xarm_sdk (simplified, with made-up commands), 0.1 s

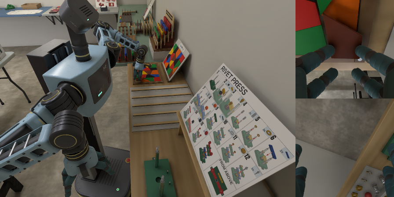R 249 -402 229, 0 0 -100, 73 68 0, 112, tips 19 -66 131, 19 66 131, -19 66 131, -19 -66 131. L 139 469 42, -22 -8 -97, 33 -94 1, 27, tips 19 22 131, 19 -21 131, -19 -18 130, -19 18 130. Base. Camera 486 -607 747, -18 75 -63, 97 23 0
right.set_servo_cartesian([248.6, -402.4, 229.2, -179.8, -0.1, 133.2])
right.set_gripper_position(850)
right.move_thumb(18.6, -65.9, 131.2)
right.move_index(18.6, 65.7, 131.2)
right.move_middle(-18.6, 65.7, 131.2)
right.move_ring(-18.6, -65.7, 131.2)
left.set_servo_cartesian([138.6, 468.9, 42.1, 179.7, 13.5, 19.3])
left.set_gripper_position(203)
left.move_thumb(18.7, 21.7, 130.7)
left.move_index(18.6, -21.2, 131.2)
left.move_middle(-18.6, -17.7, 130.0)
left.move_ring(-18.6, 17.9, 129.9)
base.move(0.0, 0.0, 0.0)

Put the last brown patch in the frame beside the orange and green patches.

right.set_servo_cartesian([249.1, -402.2, 229.2, -179.7, -0.2, 133.2])
left.set_servo_cartesian([129.9, 473.2, 35.0, 180.0, 13.9, 16.9])
left.set_gripper_position(92)
left.move_thumb(18.7, 18.5, 130.9)
left.move_index(18.6, -16.7, 130.0)
left.move_middle(-18.6, -17.4, 129.9)
left.move_ring(-18.6, 17.7, 129.9)
